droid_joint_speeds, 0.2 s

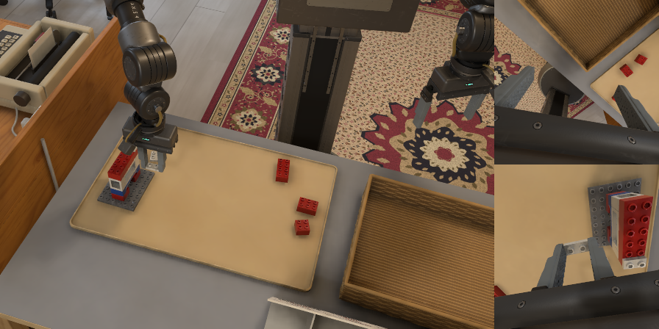R joints 104 51 -123 90 -68 9 -40, 527 -452 125, 0 0 -100, -21 -98 0, 31. L joints 138 11 -139 102 -44 39 -166, 527 160 333, 0 0 -100, 31 -95 0, 110. Torso joints 756. Camera 1373 -275 1087, -67 3 -74, -3 100 7

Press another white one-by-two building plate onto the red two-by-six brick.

[0.09, 0.10, -0.18, -0.71, -0.02, 0.30, -0.62, 0.83, 0.00, -0.01, 0.01, 0.00, 0.00, 0.00, 0.01, 0.00, 0.001]
